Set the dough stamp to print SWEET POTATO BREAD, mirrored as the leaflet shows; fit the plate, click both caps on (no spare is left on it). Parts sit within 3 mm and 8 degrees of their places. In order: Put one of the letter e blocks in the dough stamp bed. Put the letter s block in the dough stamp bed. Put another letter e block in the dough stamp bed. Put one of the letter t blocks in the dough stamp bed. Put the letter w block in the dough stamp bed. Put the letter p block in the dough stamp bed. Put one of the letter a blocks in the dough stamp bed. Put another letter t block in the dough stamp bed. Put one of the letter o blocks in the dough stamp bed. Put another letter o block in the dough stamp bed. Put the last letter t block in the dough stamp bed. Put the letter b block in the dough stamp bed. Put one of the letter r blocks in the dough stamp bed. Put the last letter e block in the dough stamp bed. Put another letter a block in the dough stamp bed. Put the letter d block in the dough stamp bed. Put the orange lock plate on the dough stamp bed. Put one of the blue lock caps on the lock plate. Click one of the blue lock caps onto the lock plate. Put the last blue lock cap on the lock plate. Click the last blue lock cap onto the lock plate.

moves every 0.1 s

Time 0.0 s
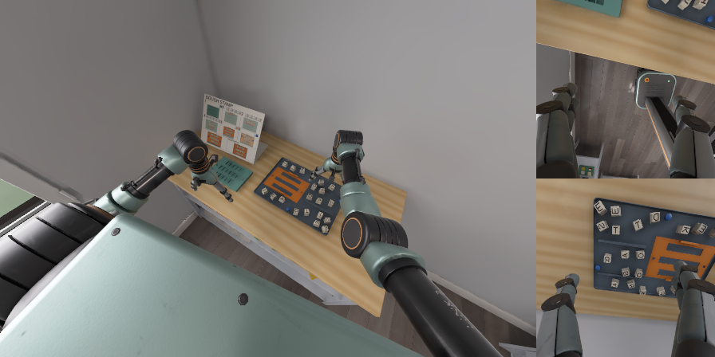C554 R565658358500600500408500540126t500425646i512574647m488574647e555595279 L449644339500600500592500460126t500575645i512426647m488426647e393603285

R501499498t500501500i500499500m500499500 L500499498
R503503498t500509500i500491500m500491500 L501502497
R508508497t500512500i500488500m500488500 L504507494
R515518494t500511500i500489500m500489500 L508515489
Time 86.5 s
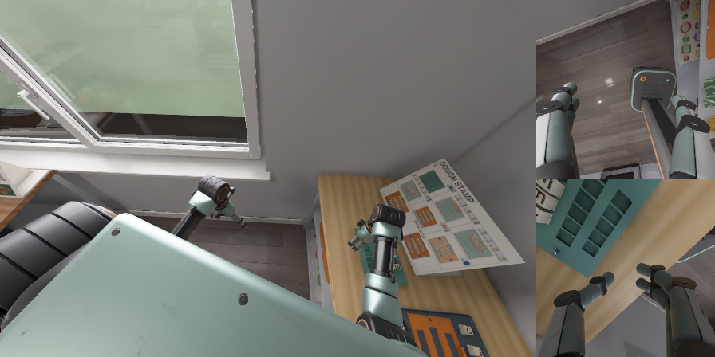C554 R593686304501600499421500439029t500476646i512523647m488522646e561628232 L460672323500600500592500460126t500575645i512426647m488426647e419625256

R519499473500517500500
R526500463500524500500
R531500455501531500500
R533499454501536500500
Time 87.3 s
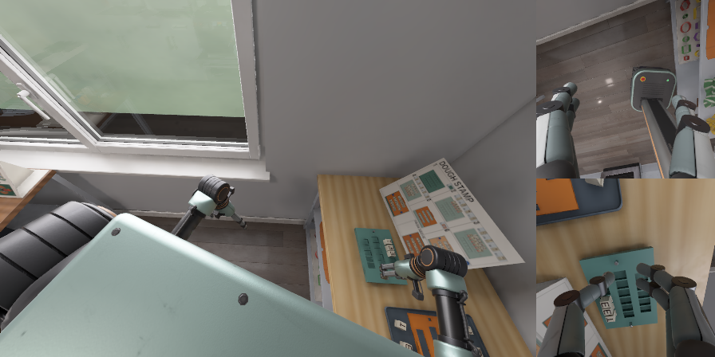C554 R617686271500600499404501528030t500476646i512523647m488522646e587622197 L460672323500600500592500460126t500575645i512426647m488426647e419625256

R532499455501547500500
R532499455501547500500
R532499455500548500500
R531499456500549500500
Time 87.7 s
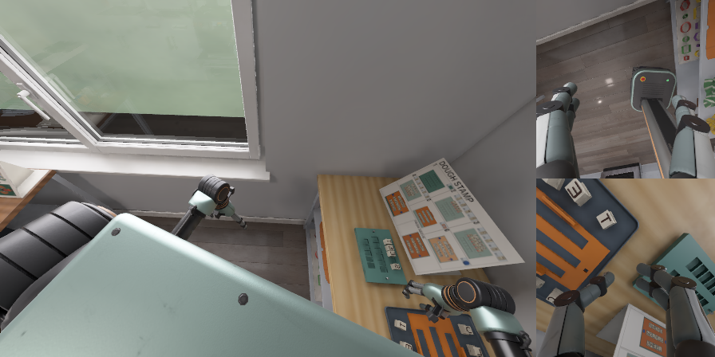C554 R630686252500600500443500582030t500476646i512523647m488522646e603606181 L460672323500600500592500460126t500575645i512426647m488426647e419625257

R530499457500548500500t500501500
R530499457500547500500
R530499456501547500500
R531499456501548500500
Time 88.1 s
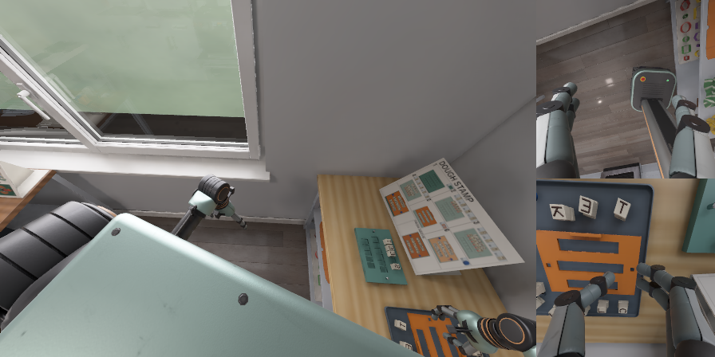C554 R643687234500600500509500600029t500477646i512523647m488522646e616585172 L460672323500600500592500460126t500575645i512426647m488426647e419625257

R531499456500547500500
R532499455500547500500
R532498454500546500500
R532498453500545500500
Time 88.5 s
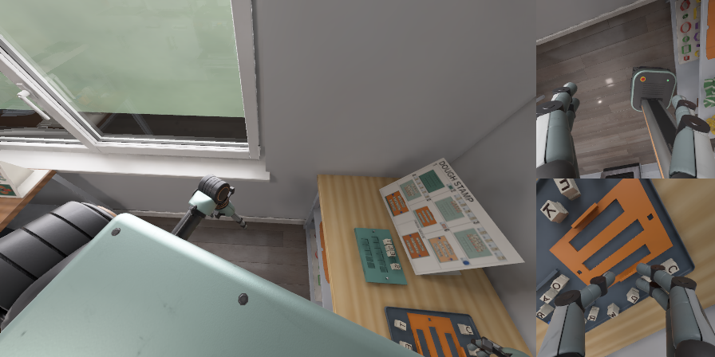C554 R657687214500600501571499571029t500477646i512523647m488522646e624567174 L460672323500600500592500460126t500575645i512426647m488426647e419625257

R531499456500541500500
R531499456500538500500
R528501459500532500500
R525503462500527500500
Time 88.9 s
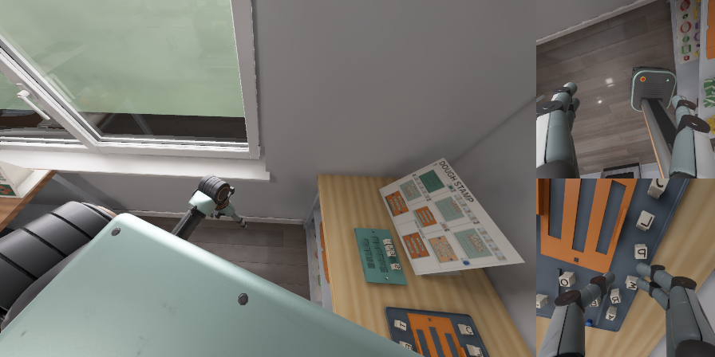C554 R670687196500600501597500523029t500477646i512523647m488522646e623568173 L460672323500600500592500460126t500575645i512426647m488426647e419625257

R519507471500521500500
R514510479499516499500
R507512489499510499500
R502510495499505500500
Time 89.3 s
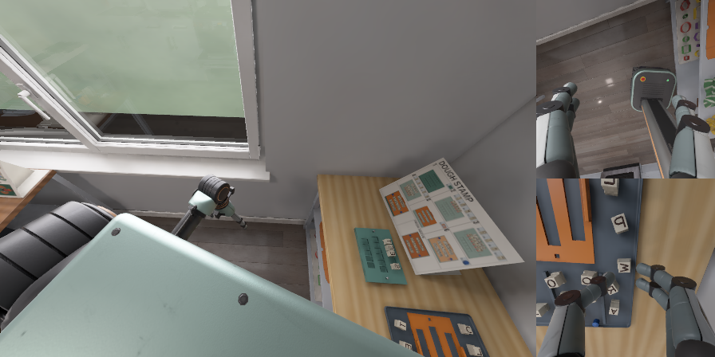C554 R676690187500600500600500500029t500477646i512523647m488522646e618580173 L460672324500600500592500460126t500575645i512426647m488426647e419625257

R500505498500502500500
hold
hold
hold
hold
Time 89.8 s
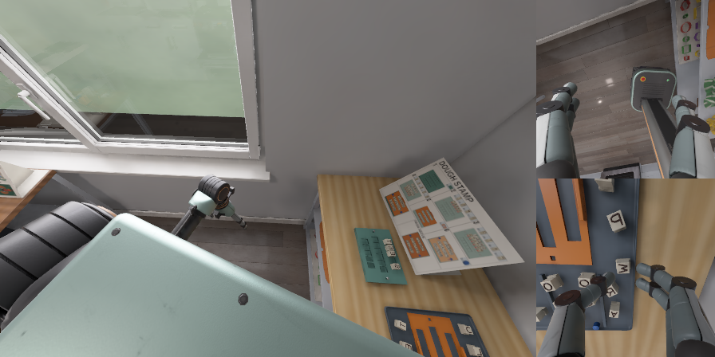C554 R677693186500600501600500497029t500477646i512523647m488522646e617583173 L460672323500600500592500460126t500575645i512426647m488426647e419625257

hold
R498498501
R497498502
hold
hold
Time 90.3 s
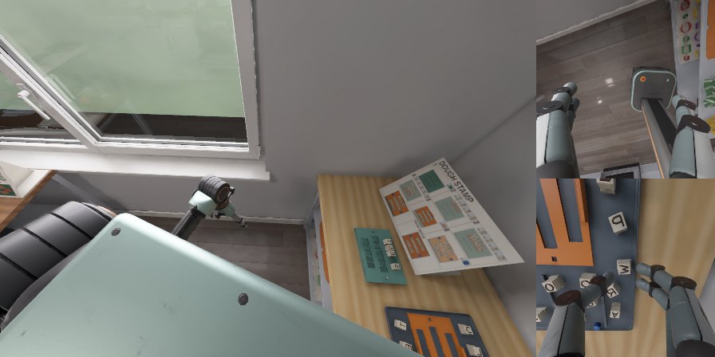C554 R677692187500600500600500497029t500477646i512523647m488522646e617582173 L460672323500600500592500460126t500575645i512426647m488426647e419625257

hold
R499503498
R498508498
R497513498500501500500
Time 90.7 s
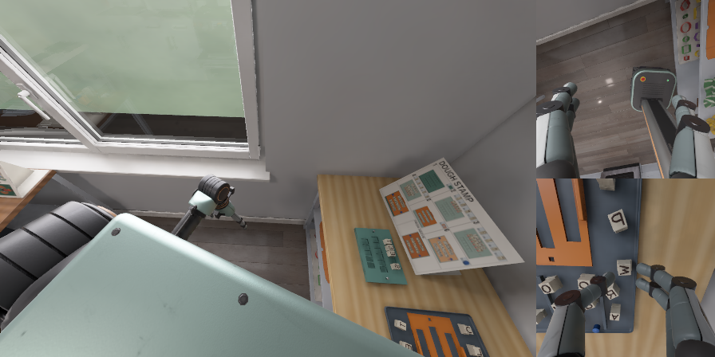C554 R676695186500600501600500496029t500477646i512523647m488522646e616585173 L460672323500600500592500460126t500575645i512426647m488426647e419625257

R497515498
R498514499
R499511500
R499507500
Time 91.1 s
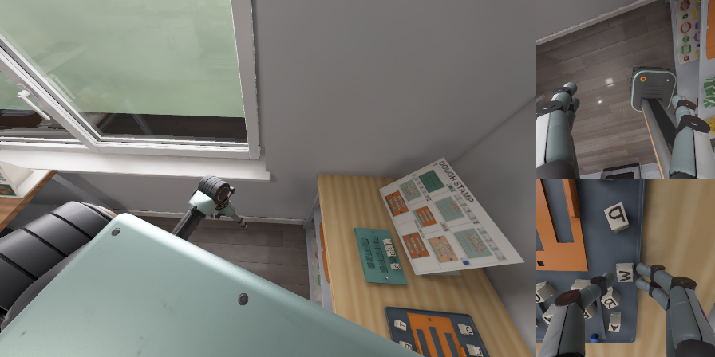C554 R676701186500600500600500496029t500477646i512523647m488522646e614592178 L460672323500600500592500460126t500575645i512426647m488426647e419625257

R498505500
hold
hold
hold
Rt500506500i500494500m500495500
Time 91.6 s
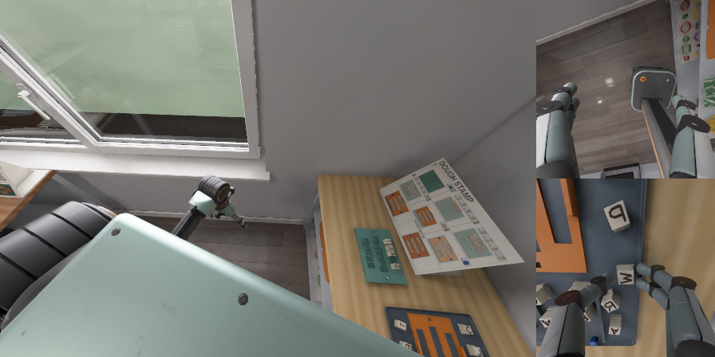C554 R676702186500600500600500496029t500477646i512523647m488522646e614594179 L460672323500600500592500460126t500575645i512426647m488426647e419625257

hold
Ri500494500
Rt500503499i500497499
R499495500t500507497i500495498m500496498
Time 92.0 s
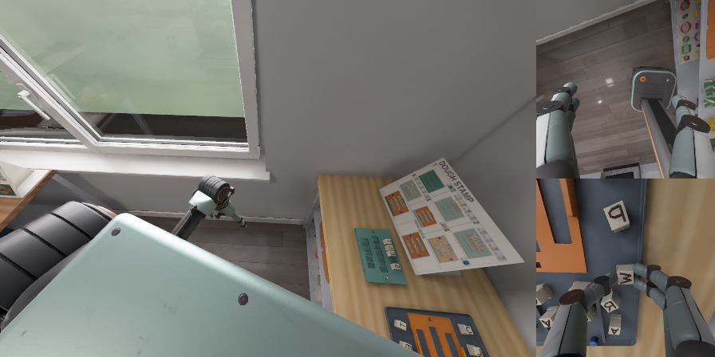C554 R676702186500600500600500496020t500482646i512518647m488518647e614594179 L460672323500600500592500460126t500575645i512426647m488426647e419625257

R500488500t500509496i500494497m500494498
R499478501500497499500t500507497i500495498m500495498
R497468505500493499500t500508497i500494498m500494498
R492466514500486500500t500507498
